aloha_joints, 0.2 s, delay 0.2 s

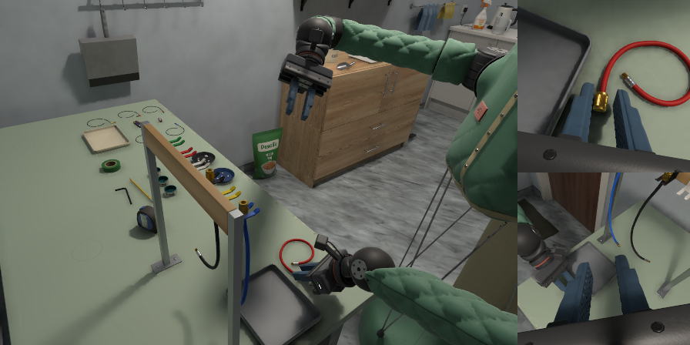R joints 95 23 -81 109 -87 42 -18, 668 250 403, 8 82 -56, 94 12 31, 25. L joints 40 84 -69 130 -138 28 33, 609 360 27, 61 -41 -67, -56 -83 0, 22. Torso joints 632. Camera 667 926 687, 9 -83 -55, -99 -15 5
[0.706, 1.462, -1.202, 2.274, -2.410, 0.482, 0.571, 0.20, 1.651, 0.396, -1.422, 1.907, -1.515, 0.739, -0.308, 0.22, 0.632]

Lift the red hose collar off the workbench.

[0.701, 1.436, -1.200, 2.256, -2.420, 0.488, 0.572, 0.20, 1.651, 0.397, -1.422, 1.907, -1.516, 0.738, -0.307, 0.22, 0.632]
